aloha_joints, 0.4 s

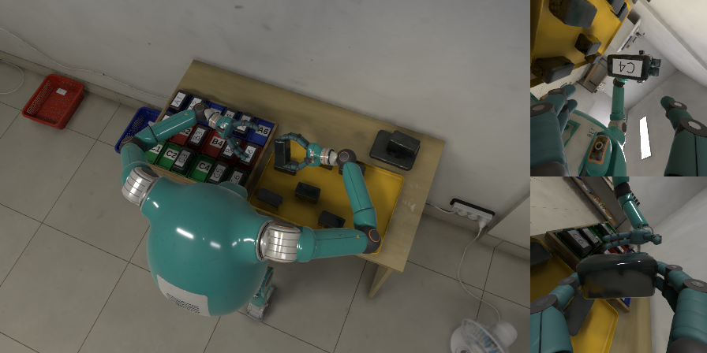R joints 40 54 -30 100 128 -61 -35, 428 -86 196, -8 96 -28, 62 27 74, 97, tips 0 -59 146, 12 55 147, -12 55 147. L joints 42 49 -36 93 -39 63 -52, 413 59 197, -18 -98 -8, 56 -17 81, 120, tips 0 69 145, 12 -67 147, -12 -68 146. Torso joints 467. Base. Camera -327 -438 1753, 36 22 -90, 40 -91 -6
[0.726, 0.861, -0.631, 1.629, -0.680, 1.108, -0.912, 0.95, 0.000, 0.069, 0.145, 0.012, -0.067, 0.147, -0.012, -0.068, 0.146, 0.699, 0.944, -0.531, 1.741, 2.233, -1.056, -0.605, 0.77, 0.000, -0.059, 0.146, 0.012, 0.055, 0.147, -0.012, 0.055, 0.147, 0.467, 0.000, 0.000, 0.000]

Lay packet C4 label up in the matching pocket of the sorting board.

[0.672, 0.820, -0.639, 1.728, -0.658, 0.853, -0.763, 0.95, 0.000, 0.069, 0.146, 0.012, -0.068, 0.147, -0.012, -0.068, 0.146, 0.636, 0.740, -0.542, 1.777, 2.255, -0.852, -0.588, 0.65, 0.000, -0.044, 0.147, 0.012, 0.043, 0.148, -0.012, 0.043, 0.148, 0.467, 0.000, 0.000, 0.000]
